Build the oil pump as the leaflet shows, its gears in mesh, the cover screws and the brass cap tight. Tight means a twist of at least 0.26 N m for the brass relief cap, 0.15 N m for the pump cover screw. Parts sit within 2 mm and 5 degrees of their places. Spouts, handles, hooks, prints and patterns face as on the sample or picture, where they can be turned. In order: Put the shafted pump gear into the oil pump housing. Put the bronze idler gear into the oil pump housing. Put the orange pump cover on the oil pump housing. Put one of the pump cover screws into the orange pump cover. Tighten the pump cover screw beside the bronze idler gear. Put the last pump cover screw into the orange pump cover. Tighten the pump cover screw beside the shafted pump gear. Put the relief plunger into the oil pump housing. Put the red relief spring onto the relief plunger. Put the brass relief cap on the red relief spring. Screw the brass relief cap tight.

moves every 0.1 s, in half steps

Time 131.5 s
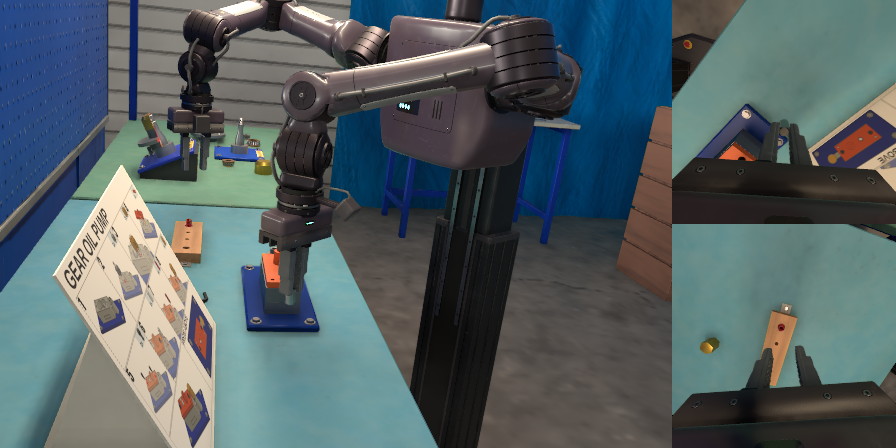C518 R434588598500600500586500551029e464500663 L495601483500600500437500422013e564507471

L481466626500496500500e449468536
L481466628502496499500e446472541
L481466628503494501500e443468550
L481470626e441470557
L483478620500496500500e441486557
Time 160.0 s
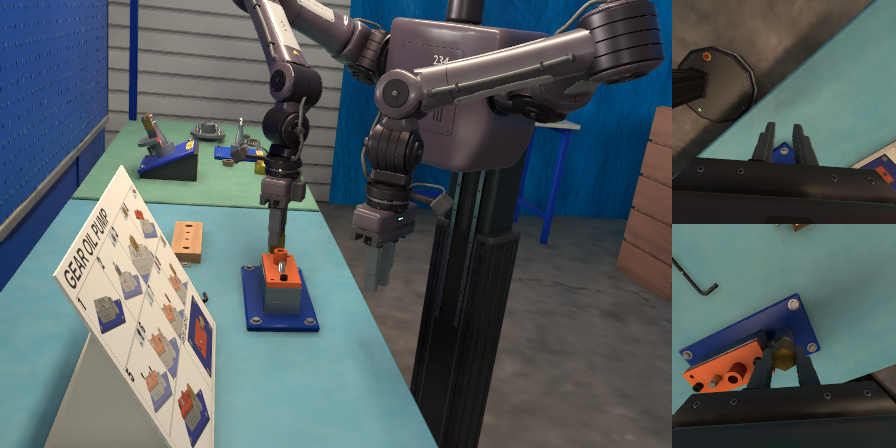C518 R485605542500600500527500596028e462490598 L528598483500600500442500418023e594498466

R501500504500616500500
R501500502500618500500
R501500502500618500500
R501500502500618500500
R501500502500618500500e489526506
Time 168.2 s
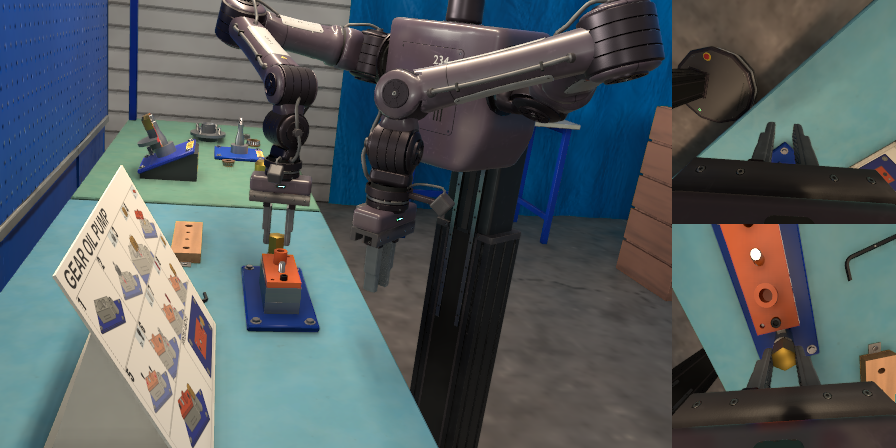C518 R485606542500600500400500498028e454508603 L528598483500600500442500418023e593498466

R499498504500616500500
R499498504500610500510
R499498504500568500500
R499498504500524500500
hold
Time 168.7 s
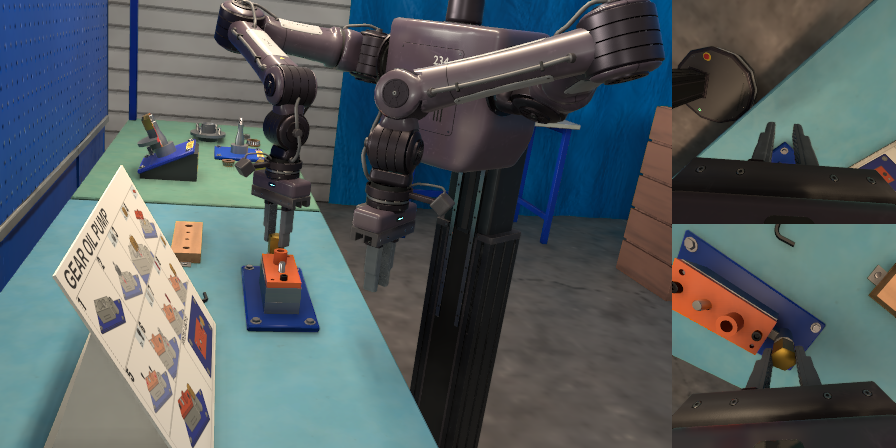C518 R485606542500600500426500567036e454511604 L528598483500600500442500418023e594498466

hold
hold
R503500501500490500500
R503500501500450500500e504486492
R503498501500408500500
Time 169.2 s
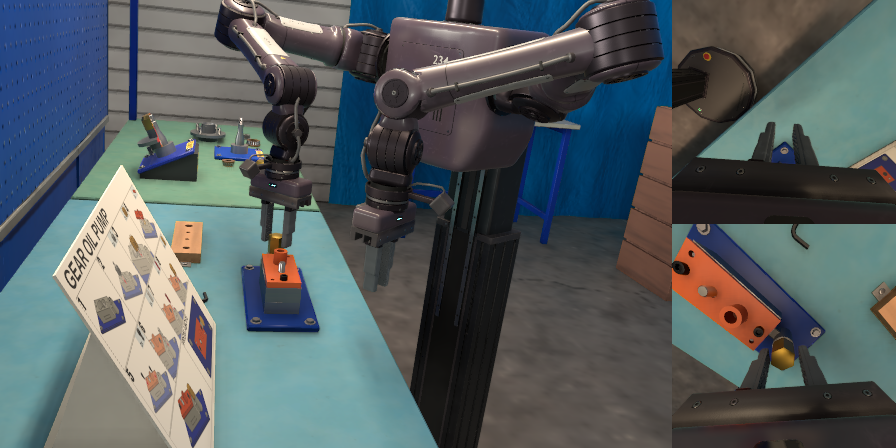C518 R485606542500600500411500545038e454509603 L528598483500600500442500418023e594498466

R501498502500390500500e508474491
R501500502500386500500
R501498502500384500500
R501498502500384500500e508474491
R501498504500384500500
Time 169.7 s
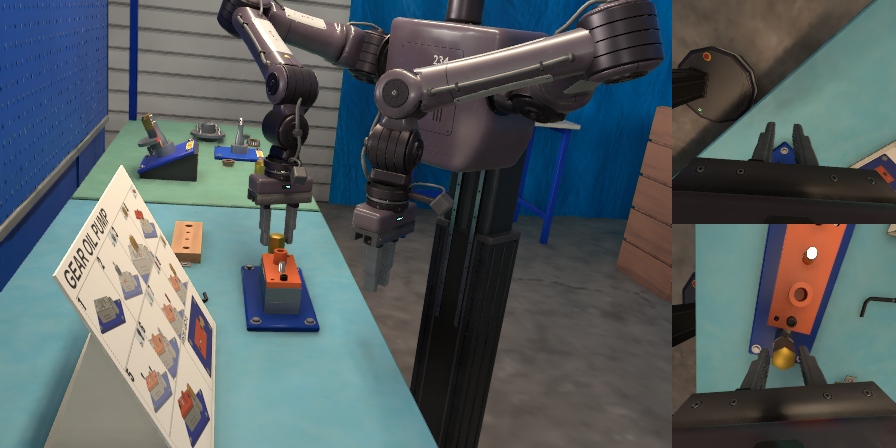C518 R485606542500600500418500443038e456503601 L528598483500600500442500418023e594498466

R501498502498384501500
R501500502500384500500e511474490
R501498502500386500500
R501498502500386500500e515472487
R501498504500384500500
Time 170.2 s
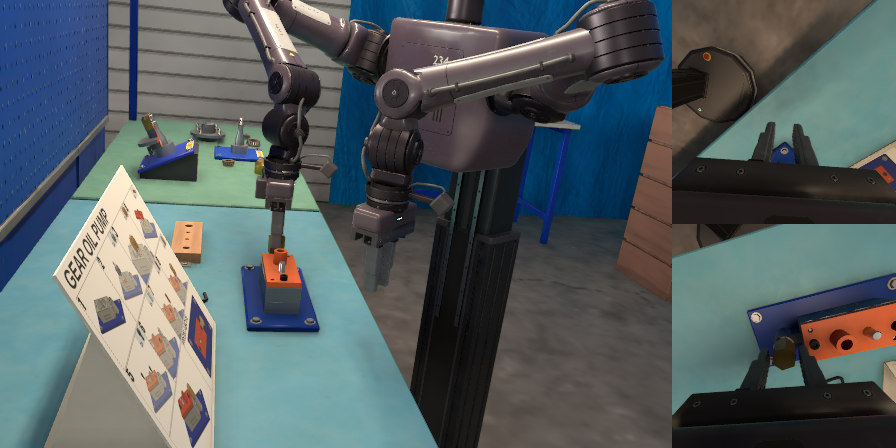C518 R485606542500600501513501401038e459495599 L528598483500600500442500418023e594498466

R501498502498384501500
R501500502498386501500
R501500504500386500500e506490494
R501498504500384500500
R501498502500384500500e499500498
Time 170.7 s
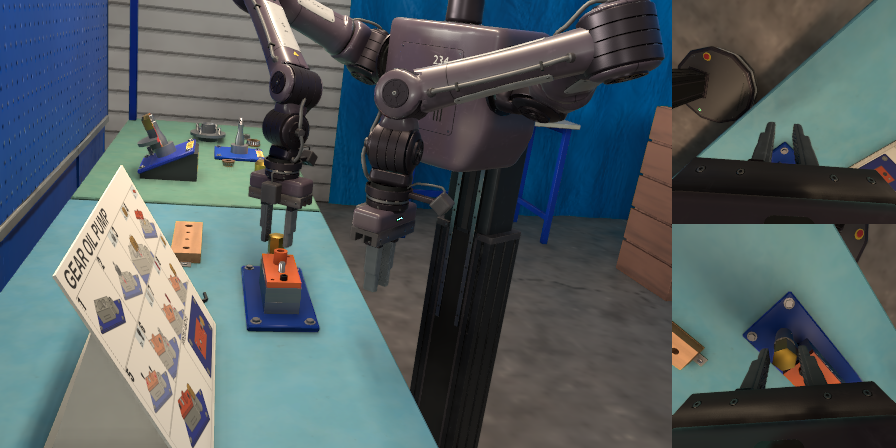C518 R485605542500600500594500466038e462490597 L528598483500600500442500418023e594498466

R501498502500386500500e499504498
R499500503500386500500e498504501
R501500502500384500500e496506501
R501498502500384500500e499502498
R501498504500384500500e499502498
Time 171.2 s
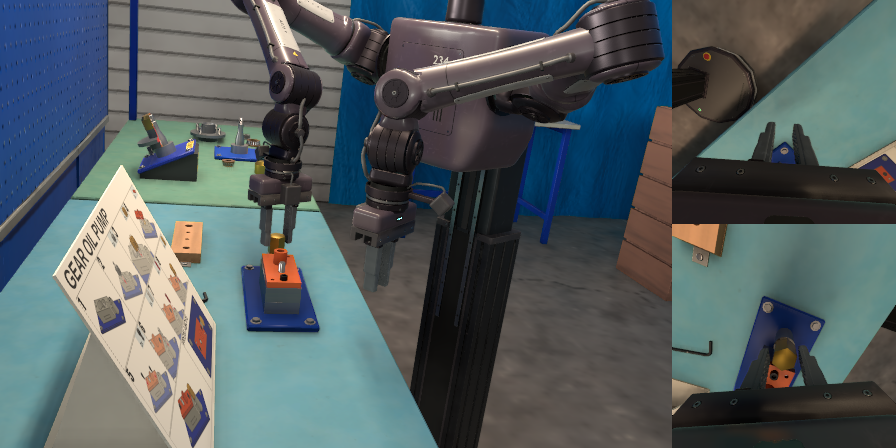C518 R485605542500600500574500568038e462491597 L528598483500600500442500418023e594498466

R501498504500386500500e501500497
R501500502500394500486e501498497
R501500502500432500500
hold
hold
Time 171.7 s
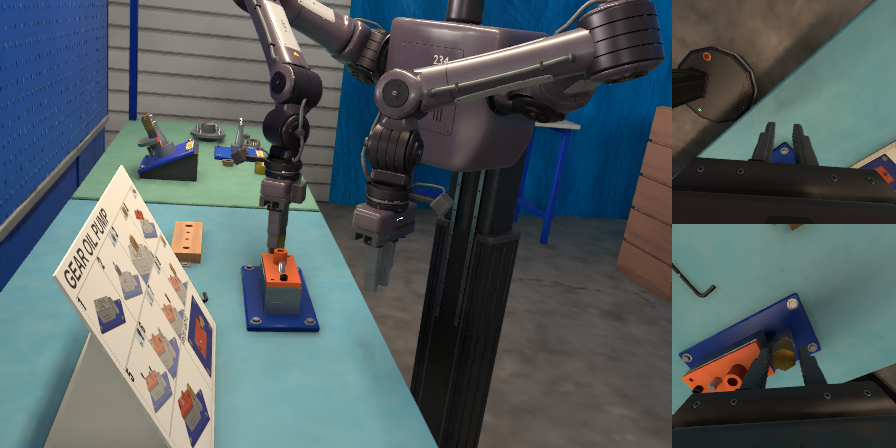C518 R485606542500600500520500598038e462490597 L528598483500600500442500418023e594498466

hold
hold
R501498504500500500493
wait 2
R501498504500548500504
R501498504500596500500
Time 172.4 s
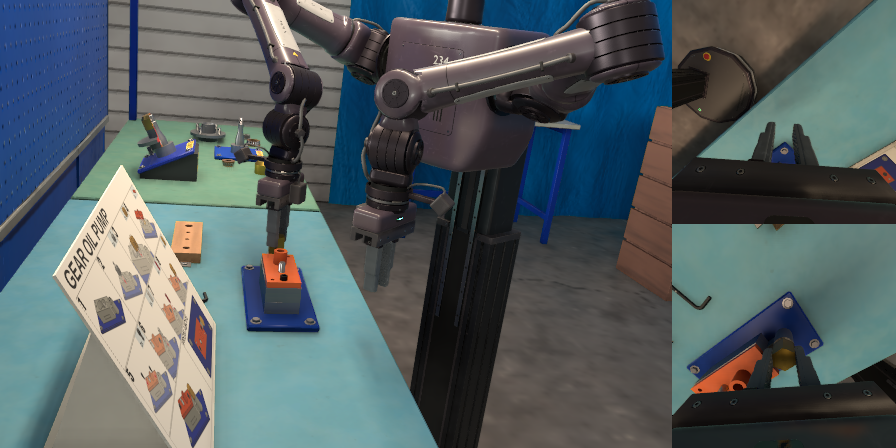C518 R485606542500600500544500590028e462491597 L528598483500600500442500418023e594498466

R501498502498614501500
R501498502498616501500
R501498502498616501500
R501498502498616501500
R499498503498616501500e492522507
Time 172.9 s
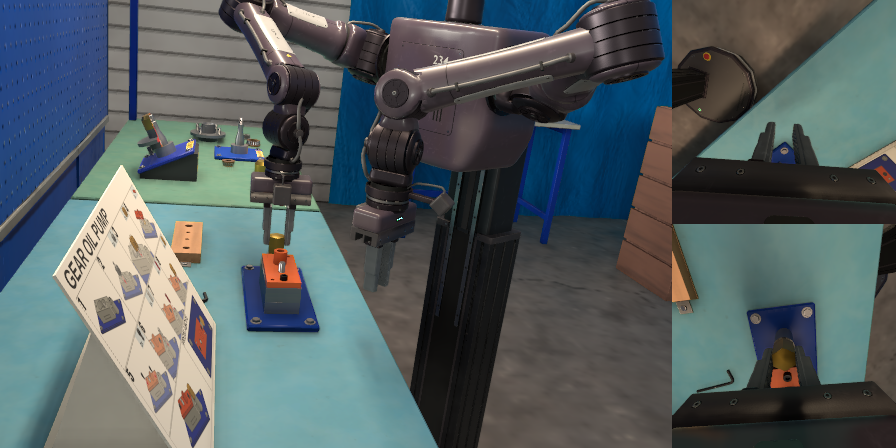C518 R485606542500600500600500503028e457500601 L528598483500600500442500418023e594498466

R499498503500614500500
R499498503500614500500
R499498503498616501500
R499498503500616500500
R499498503500616500500e496520501
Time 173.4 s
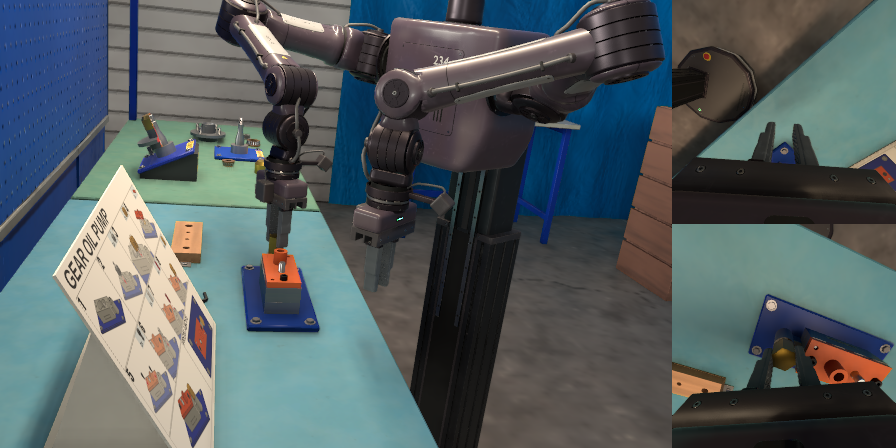C518 R485606542500600500549500413028e455507603 L528598483500600500442500418023e594498466

R499498503501616502500e499504498
R499498503500616500500e501498497
R499498503500616500500
R499498503500616500500e503496495
R499498504500616500500
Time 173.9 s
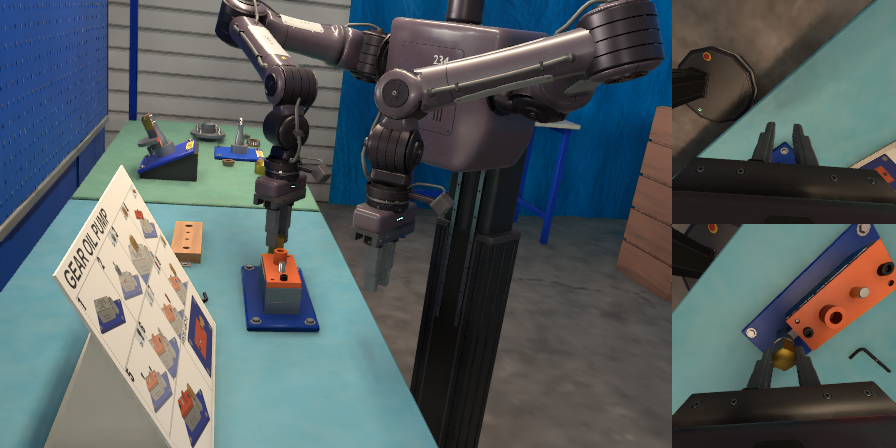C518 R485606542500600500445500416028e455508603 L528598483500600500442500419023e594498466

R499498504500614500500e501502497
R499498504500616500500e503496495
R499498504500616500500
R499498504500614500500e501498497
R499498504500614500500e504490494
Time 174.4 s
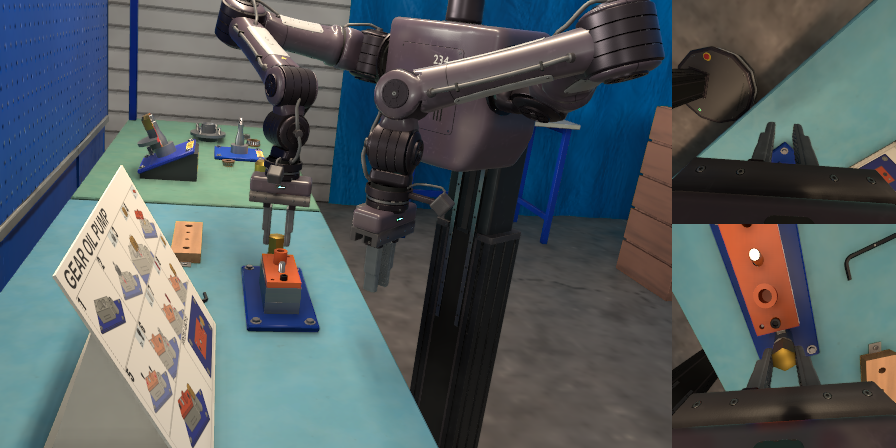C518 R485606542500600500400500510028e454508603 L528598483500600500442500418023e593498466

R499498504500616500500
R499498504500608500510
R499498504500566500500
R499498504500524500500
hold
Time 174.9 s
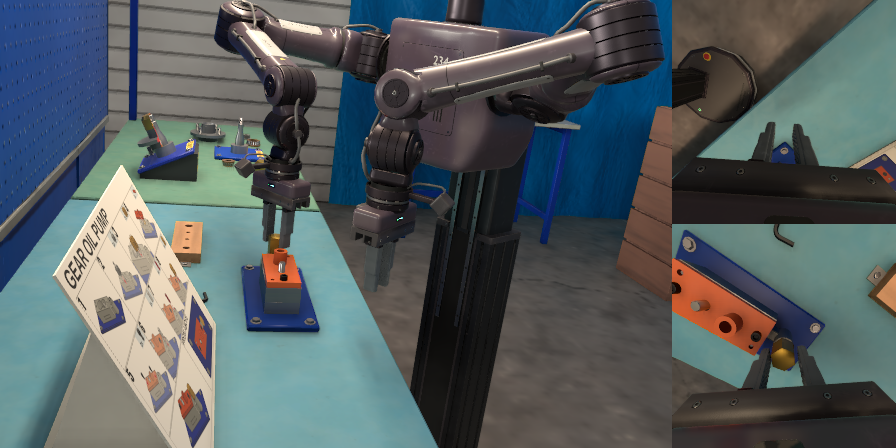C518 R485606542500600500426500567038e454511604 L528598483500600500442500418023e594498466

hold
hold
R503500501500490500500
R503500501500452500500e503486495
R501498502500412500500
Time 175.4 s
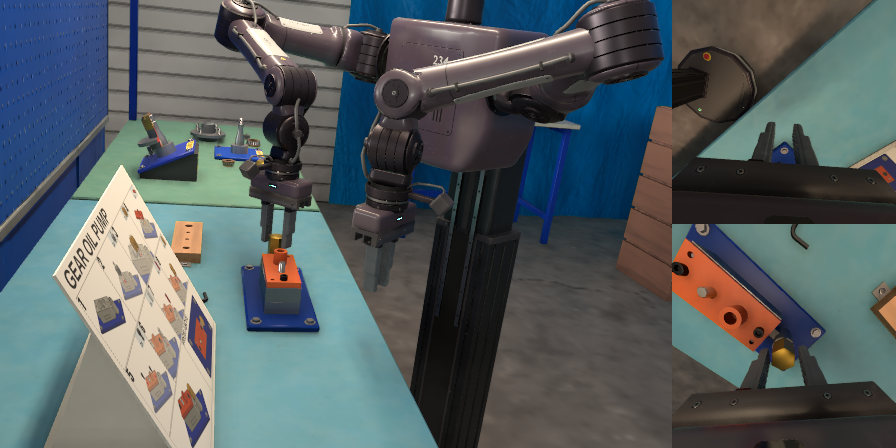C518 R485606542500600500411500547038e454510603 L528598483500600500442500419023e594498466

R501498502500394500500
R501498502500390500500e508474491
R501500504500388500500
R501498504500390500500
R501498504500390500500e510474491
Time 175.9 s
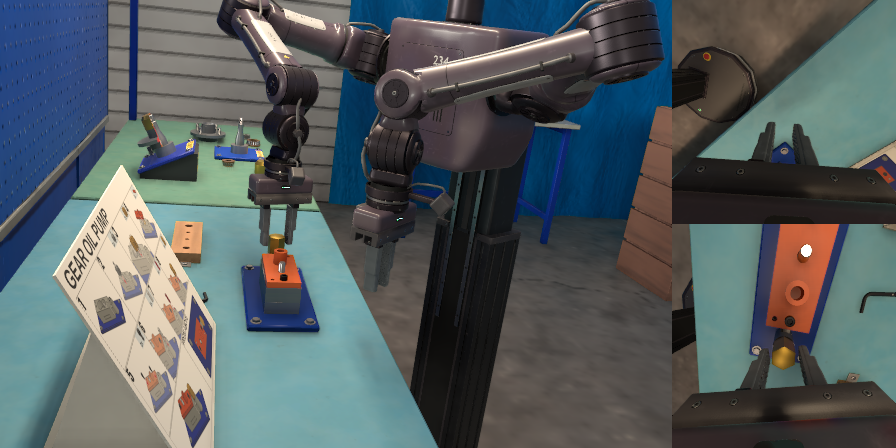C518 R485606542500600500415500447038e456504602 L528598483500600500442500418023e594498466

R501498502500390500500
R501500502500388500500
R503500501500388500500
R501498502500390500500e511474490
R501498502498390501500
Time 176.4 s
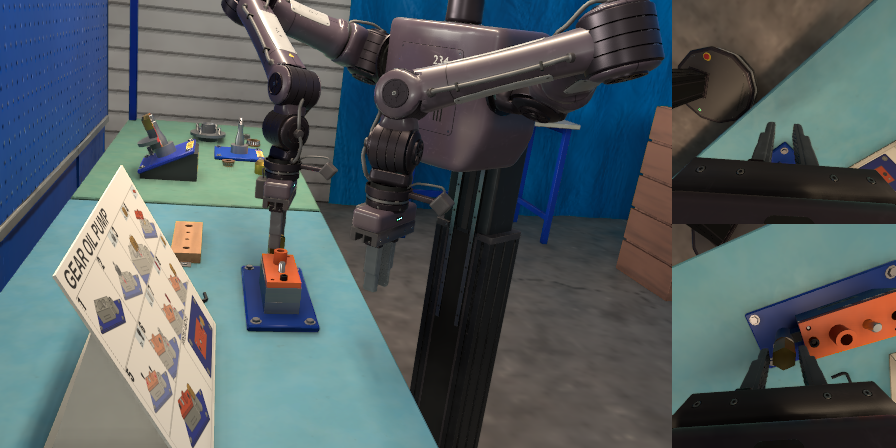C518 R485606542500600500503500400038e459497599 L528598483500600500442500418023e594498466

R501498504500390500500e515472489
R501498504500390500500
R501498502500388500500
R501500502500390500500e504494494
R501500502500390500500
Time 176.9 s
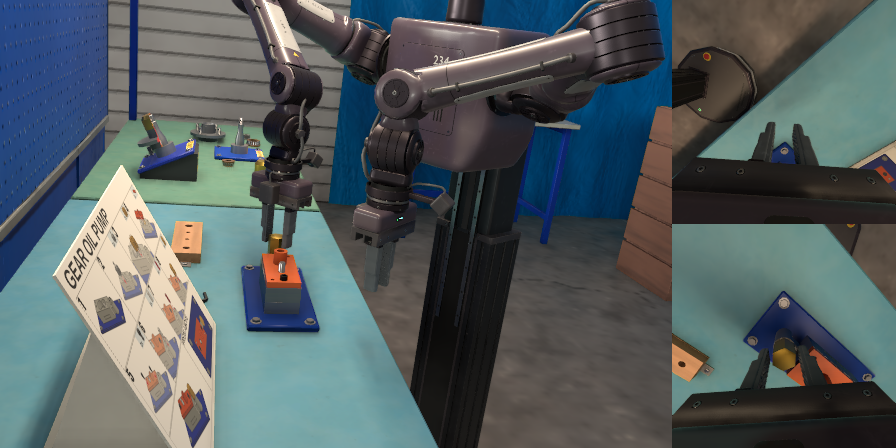C518 R485606542500600500588500453038e462491597 L528598483500600500442500418023e594498466

R499498503500390500500e498502501
R499498503500388500500
R501500504500396500486e496506501
R501498502500436500500
R501498502500478500500
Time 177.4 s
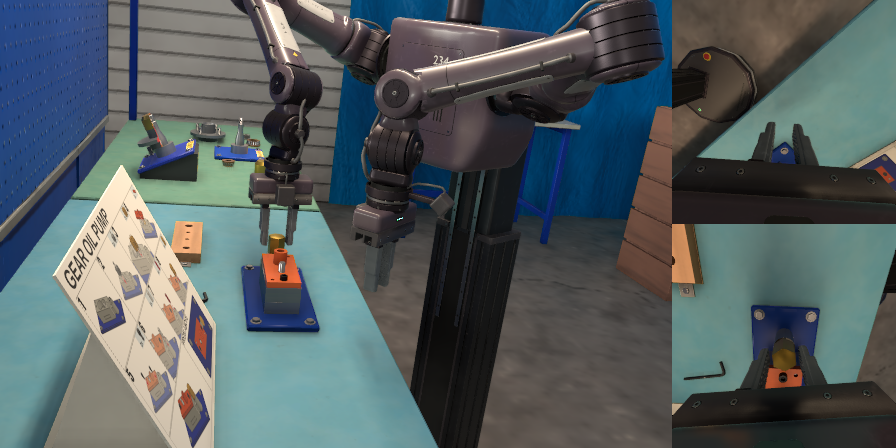C518 R485606542500600500595500531038e462491597 L528598483500600500442500418023e594498466

R501498502
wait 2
R499500503500500500493
hold
R499500503498502501504
hold
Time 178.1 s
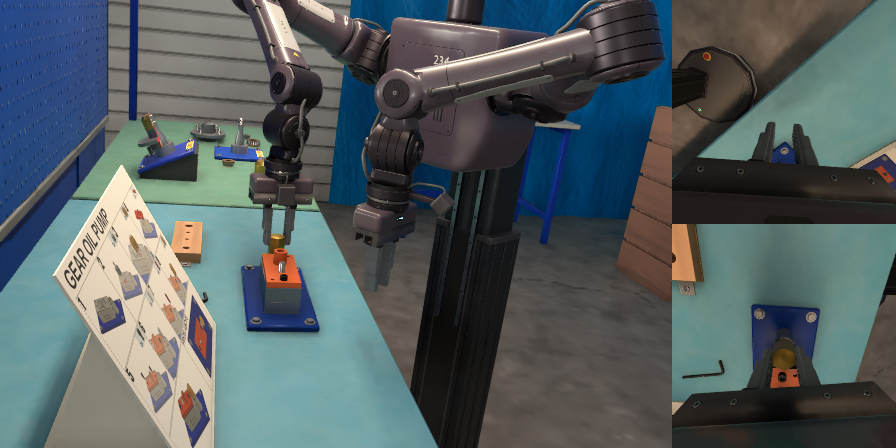C518 R485606542500600500595500532028e462491597 L528598483500600500442500418023e594498466

hold
hold
hold
R501500502500544500500
R501500502498590501500
R501500502498608501500
